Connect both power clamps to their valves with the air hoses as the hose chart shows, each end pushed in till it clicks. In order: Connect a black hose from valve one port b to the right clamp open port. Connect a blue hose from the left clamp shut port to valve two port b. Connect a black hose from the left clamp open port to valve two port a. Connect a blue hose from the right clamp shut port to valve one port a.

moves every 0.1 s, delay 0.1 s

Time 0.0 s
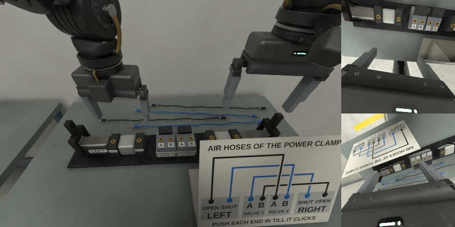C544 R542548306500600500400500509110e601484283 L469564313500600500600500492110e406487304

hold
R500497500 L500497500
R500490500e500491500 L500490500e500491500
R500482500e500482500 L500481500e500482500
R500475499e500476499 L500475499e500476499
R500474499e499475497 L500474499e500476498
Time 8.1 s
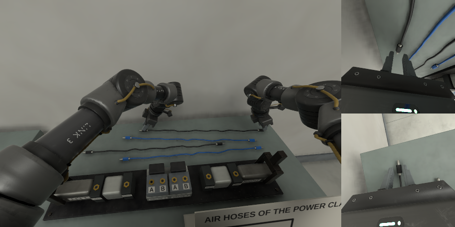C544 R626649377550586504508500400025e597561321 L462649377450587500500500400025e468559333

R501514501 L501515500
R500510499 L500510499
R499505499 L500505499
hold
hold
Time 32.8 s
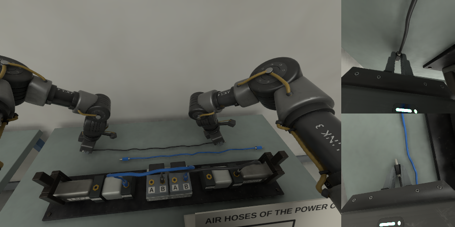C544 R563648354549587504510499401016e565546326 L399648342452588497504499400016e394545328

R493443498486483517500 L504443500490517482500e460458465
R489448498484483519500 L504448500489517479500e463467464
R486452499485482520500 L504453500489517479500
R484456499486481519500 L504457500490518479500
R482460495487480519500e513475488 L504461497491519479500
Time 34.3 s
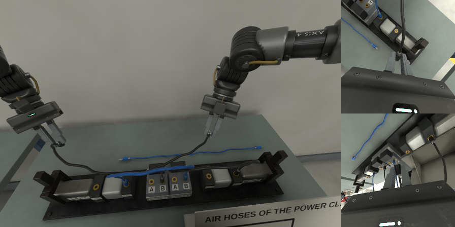C544 R528599323475584451594509467016e593522317 L412599314538583459415513448016e356527289

R448508459478495506500 L541507465479505491500
R453523464478498502500 L539521469478502495500
R462537470480500499500 L534536475480500497500e511539531
R474543479483500498500 L524543483483499499500e513542530
R486540488487500499500 L514541490487499499500
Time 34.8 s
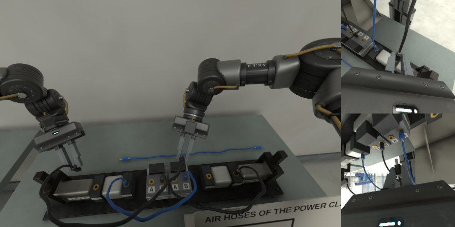C544 R506607306474562426596506471016e579540325 L429606299543561433413508451016e360536300

R495532494492501499500 L507533495492499500500
R499523496495501499500 L503523496495499500500
R501512498 L501512498e503511504
L500505499499500500500e500507502
L500501500
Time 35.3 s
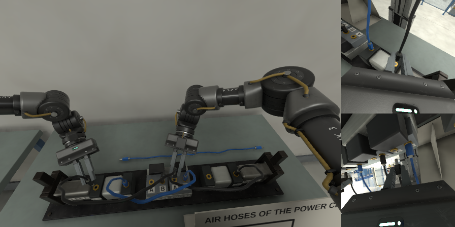C544 R502622302474550417595500470016e572553327 L433621296544550425414502450016e364548307

hold
hold
hold
hold
hold
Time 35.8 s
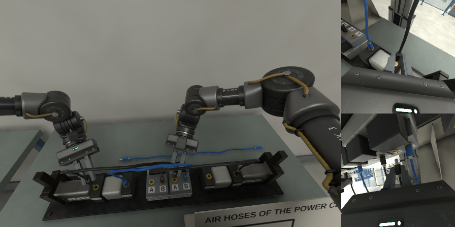C544 R503622302474550418595500470016e572553327 L433621296544550425413501450016e365549308

hold
hold
hold
hold
R500503501 L500503499
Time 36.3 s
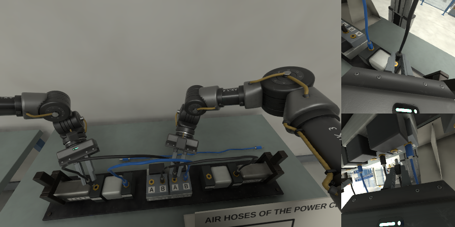C544 R503622302474551418595500470016e572553327 L433621296544550425413501450016e365549308

R500507501499499501500 L500507499499500501500
R500510501 L500510499
R500511501 L500511500
R500510500 L500510500
R500509499 L500508500
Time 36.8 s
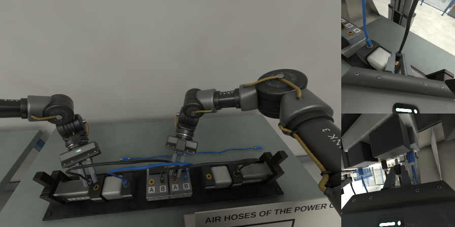C544 R503626302475549417596500471016e570555327 L433625296544549425413500450016e366551309

R501509500 L500508499
R500508500 L500508500501500500500
R500509500501500500500 L500509500
R500510500503500499500 L500509499501500501500
R501510500 L500509499502500502500
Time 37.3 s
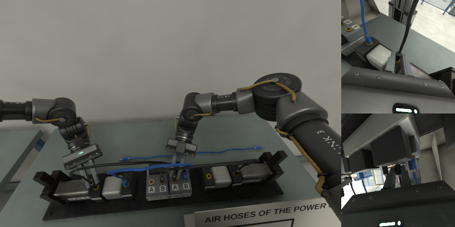C544 R502630303474549417596501471016e568558327 L433629296544550425413501450016e366553310

R501512501503501499500 L499510499
R501514501503501498500 L499511500502500502500
R501511501503500498500 L499511500502500502500
R501511501
hold
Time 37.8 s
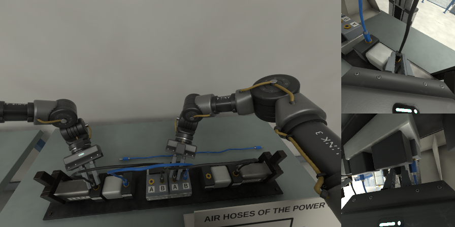C544 R502631303474550418596502471016e568559328 L433631297544551426414501450016e367554311

hold
R500506501502500498500 L499504500500500501500
R500502501500500499500 L499501500499500500500
R500499500 L499499499498500500500
R500498500 L500498499
R500498500500500500500
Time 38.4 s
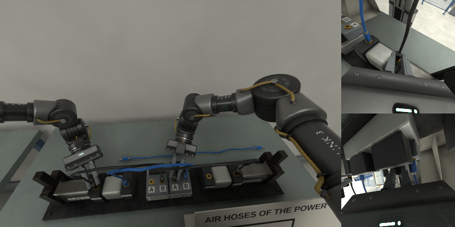C544 R503631302474550417596501471016e569558327 L433630296544550425414501450016e367554310

hold
hold
R500500499500500500500 L500500499500500500500
hold
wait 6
R500500499500500500510 L500500499500500500510
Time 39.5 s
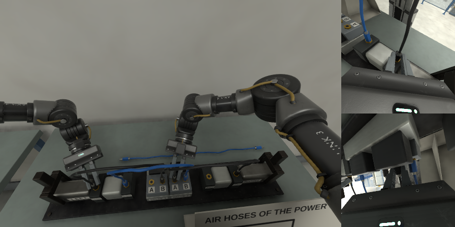C544 R502631302474550417596501471016e569559327 L433631296544550425414501449016e367554310

R500500499500500500508 L500500499500500500508
hold
R500500500
hold
R504496507 L498496507
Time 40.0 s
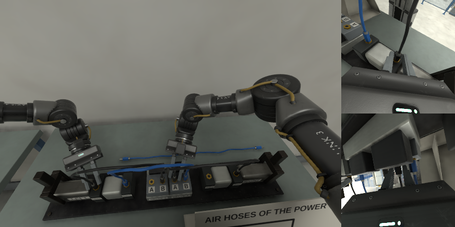C544 R502631302474550417596501471024e569559327 L433631296544550425414501449024e367554310

R510490517 L493490516
R521486528502501498500 L491486525501499503500
R534486535504503495500 L492485530503497507500
R545488536508507490500 L495488531506493512500
R549492533512511485500 L499492528509489517500
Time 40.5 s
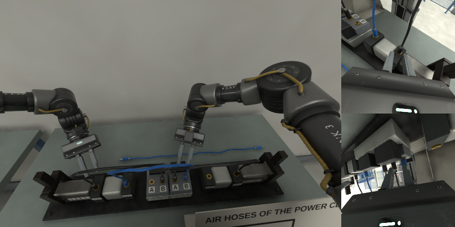C544 R513626314474554420595497468024e570550327 L430625306543555428415497447024e369549312

R553497529515513481500 L502497524511487521500
R555500526516514480500 L505499521511487522500
R557502525516514481500 L507502520511487522500
R560504525516514481500 L509505520511487522500e510487508
R561507524516513480500 L511507519512487522500e515487512
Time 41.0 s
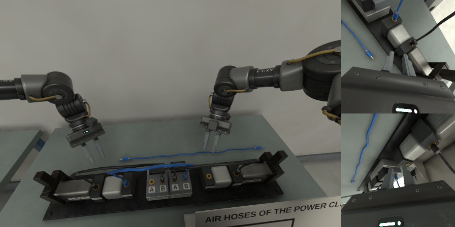C544 R540625329479580444580481443024e588537323 L431625318532580450434481427024e369543311

R562509522516513480500 L512508517512487522500e523488517
R562510520516514480500 L512510516511486522500
R562511519516514480500e527498488 L512511515511486522500
R560513518516513481500 L513512513511487522500
R558514517515513480500 L514513512512487522500
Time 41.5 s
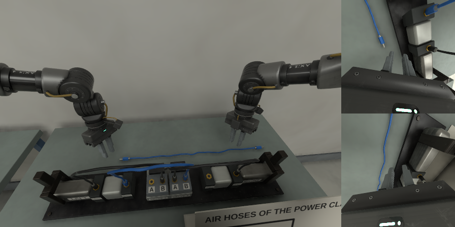C544 R575630340502596474553477418024e605532315 L438630327503597474465477409024e385537323

R555515515516514480500 L514514511512487522500e557493528
R551515514516514480500 L512515510511486522500e567490526
R546515511516514480500 L511515508511486522500e573493523
R540515510516514480500 L511514507511487522500e576497518
R532515508515512482500 L509514505511488521500e573502513
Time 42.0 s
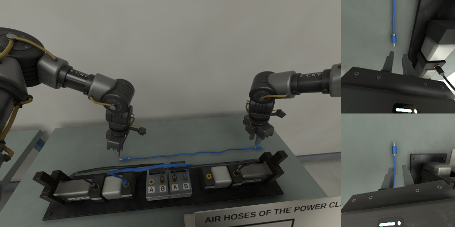C544 R598637346529596494526486405024e609534313 L444637332472595489492486401024e410535333

R524514506512510485500 L506513504509490518500e563504507
R517512504509508488500 L504512502507492513500e548507503
R511512502507506491500 L503512501505495509500e532510502
R505509501504503495500 L501509501503497505500e517509501
hold
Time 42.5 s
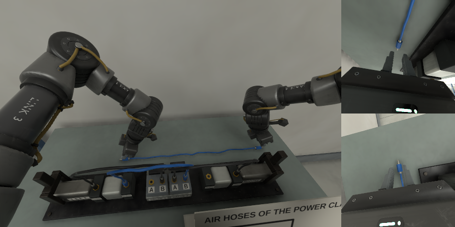C544 R609644349549587504509500400024e605541317 L446644334450587496509500400024e441539337

hold
hold
hold
R500502500500500500497 L500501499
R501508499 L500508499
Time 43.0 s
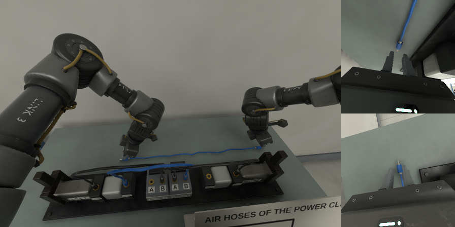C544 R609644349549587504509500400024e605541317 L446644334450586496509500400024e441539337

R502515499 L500516500499500500500
R502518499 L500519500
R501518500 L500518500
R500514500e503516500 L500515500
R500510499e505517499 L500511499
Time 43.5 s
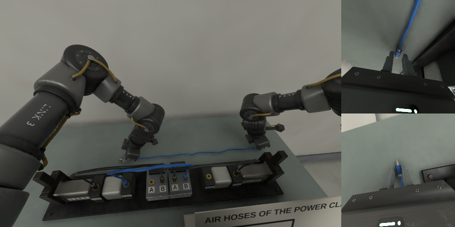C544 R609652348549587504509500400021e605548317 L446652333450586495509499400024e442546338

R500505499e503508499 L500505499
Re500502500
hold
R500500500500500499479 L499500500500501499476
hold
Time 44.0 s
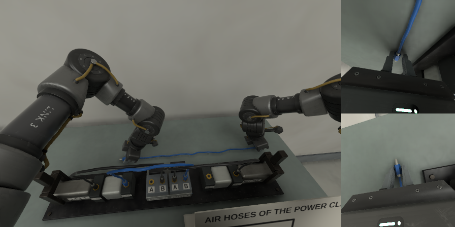C544 R609653348550587504509500400021e606550317 L446653333450587495509500400024e442547338

L500500500500500500500
hold
hold
hold
R500486500500499501500 L500486500500501499500
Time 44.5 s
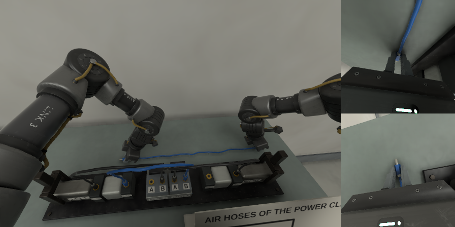C544 R610654348550586504509500400016e606550318 L446653333450587495509499400016e442547338

R499471500499497503500 L500471500499503497500
R498454500495491507500 L501455500496509492500e476455494
R496446498490486511500 L502446499493514487500e463446489
R493444498487484515500 L502444500491516483500e449446484
R489449498486484518500 L503449500489516480500e441456480
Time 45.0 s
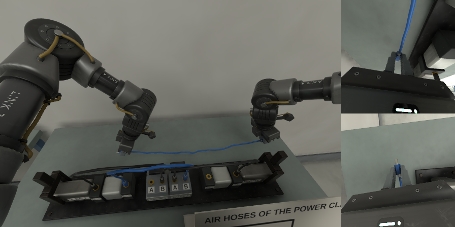C544 R608635348539592503524493403016e612538312 L447635334461592496494493400016e433531336

R486454499486483519500 L502455500489517479500e440466477
R483456500486482519500 L502457501490518479500e443474475
R481460498488481518500 L500461500492519480500e448481474
R478464497489481518500 L500464499493519480500e453486474
R475468493491480518500 L499468495494520480500
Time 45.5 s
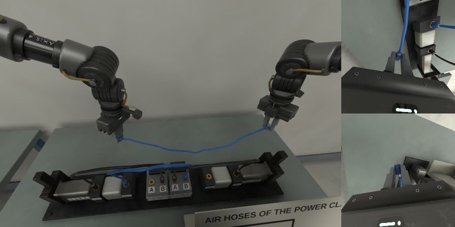C544 R599610347507599487559485421016e617521303 L448611333496599486455486412016e400513321

R472472488491480518500e494481495 L499472491495520480500
R470476481491480519500e497482493 L499477484495520479500
R468481474491481520500e500489494 L500482478495519479500
R466489468490481520500 L502488471495519479500
R463494464490482520500 L506493468494518479500
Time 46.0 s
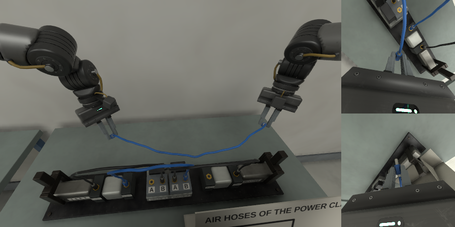C544 R584599337482594470585500448016e617515300 L448600325524593474425501433016e380515310

R457498462488483519500 L516497468492517480500
R449500463486485517500 L527500471489515481500
R444501465484488513500 L536500474487512484500e508517516
R443502467483492509500 L540501477486509488500
R444505468483496505500 L542505479485505492500
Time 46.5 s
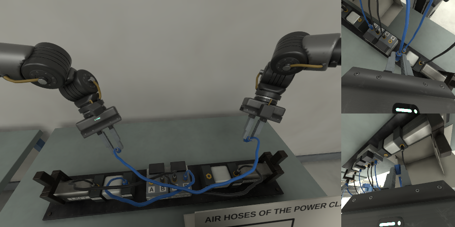C544 R558599319470577444594513467016e614521306 L462599310541576450414515452016e378524313

R447512469482498502500 L542511479483502495500
R452525472482500500500 L540523481482500497500
R459537478482501499500 L536535485483499499500
R471541485485501498500 L526541490485499499500e527541524
R484539489488500498500 L516539493488499499500
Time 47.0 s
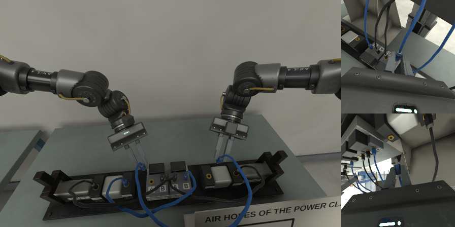C544 R536612306470557423594504467016e601541319 L480612301543557430413506451016e392542328

R493531494493500499500 L507531496492499500500
R497522496495501500500 L503523497495499500500
R499511498 L501512499
hold
R501501500
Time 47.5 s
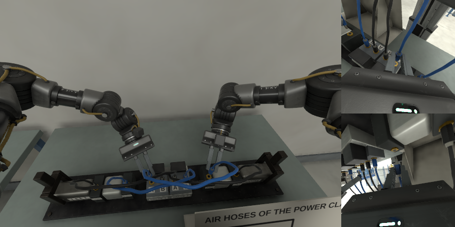C544 R535622305470551419594501466016e596549322 L482622300545550426414502449016e396551330

hold
hold
hold
hold
hold
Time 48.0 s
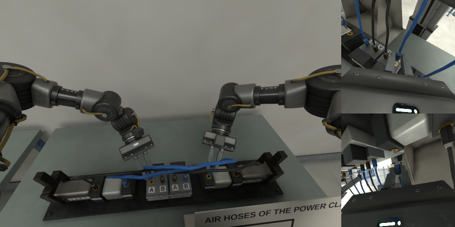C544 R535622305470551419594501466016e596550321 L482622300545550426414502449016e396551330

hold
R501504500500499499500 L500503499
R501509501499499499500 L499507499499501500500
R500511501 L499510499
R500511501 L500511500
R500510500 L501510500
R500509500 L500509499
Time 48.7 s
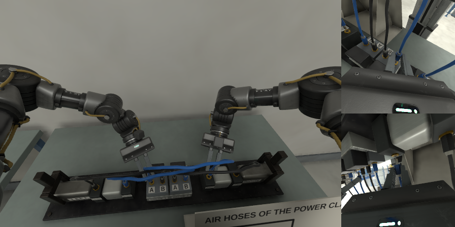C544 R535626305471550418594499467016e594551322 L481625300544550425413501450016e397554331

R500509500 L500508499
R500508500 L500508500
R501509500502500499500 L500510500501500501500
R501510500 L499511499501500502500
R501510501502500499500 L499511499502500502500
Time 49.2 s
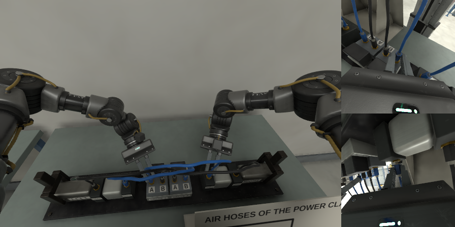C544 R535630306471550418594500467016e592554323 L482629301544550425413502450016e398556332

R501512501503500499500 L499511499502500502500
R501513501504500498500 L499512499502500503500
R501511501 L499513499
L499509499502500503500
hold
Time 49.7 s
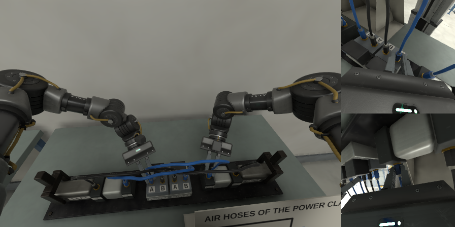C544 R535632306471551419594500467016e592555324 L482632301544551426413502450016e399557332

hold
R501506501502500499500 L499505499499500501500
R501502501500500500500 L499501499498500501500
R501500501 L499500499498500501500
R501499501 L499499499
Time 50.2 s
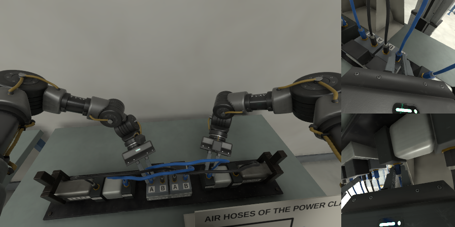C544 R535631306471550418594500467016e592555323 L482631301545550426414502449016e398557332

L499498498
hold
L499498498499501500500
hold
hold
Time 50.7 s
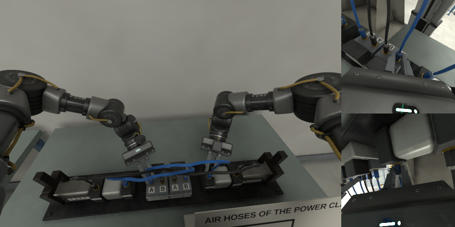C544 R535631305471550419594500467016e592555323 L482631300544551426414502449016e398557331

R500500499500500500500 L500500499500500500500
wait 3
R500500499500500500510 L500500499500500500510
R500500499500500500508 L500500499500500500508
hold
R500500500
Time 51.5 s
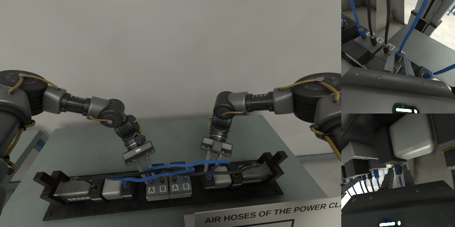C544 R535631305471550419594500467023e593555323 L482631300544551426414502449024e398557331

R501498504 L498498503
R504492513 L493492512
R508486523500501499500 L487486522
R511481533500503499500 L482481530
R513478538500507500511 L479478534500500500511
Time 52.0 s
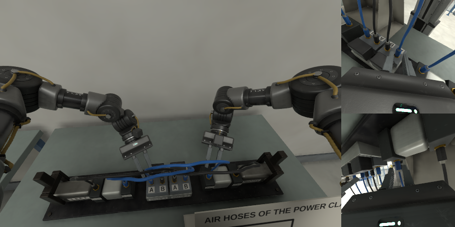C544 R537627312470551419594500465024e590551324 L478627306544551426414502449024e397554331

R514476541500512500500 L478477537
R514478538500515500518 L480478535500501500519
R513481534500514500500 L482481531
R511485528500510500500 L485484526
R507488522500506500500 L488488519
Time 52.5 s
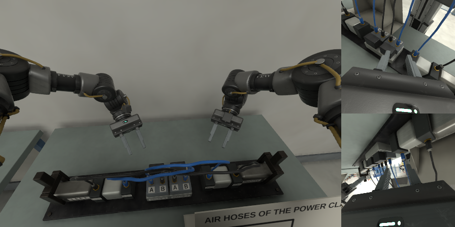C544 R544616332453551428584500446044e586542324 L467616325544551426414502450043e397541330

R503492514 L491492513
R501496507
L499499502500500501500
L501500500
hold
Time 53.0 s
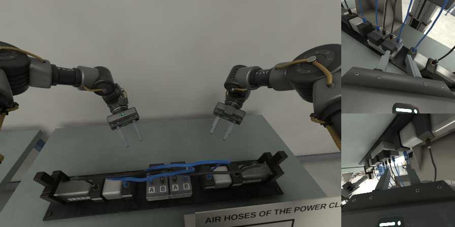C544 R546614336452551429583500444044e583540324 L465614328544551426414501450043e399539330

hold
hold
hold
hold
hold
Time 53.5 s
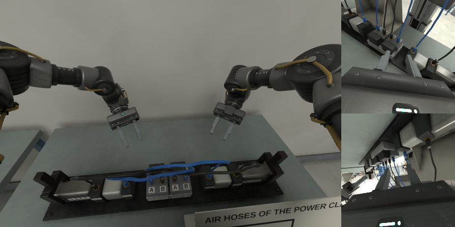C544 R546614336452551429583500444044e584540324 L465614328544551426414501450043e399539330

hold
hold
hold
hold
hold
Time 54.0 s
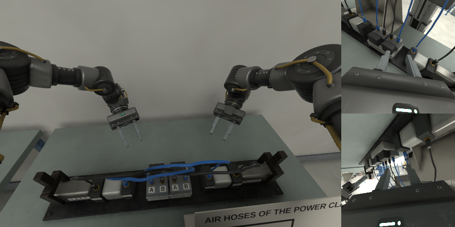C544 R546614336452551429583500444044e584540324 L465614328544551426414501450043e399539330

done
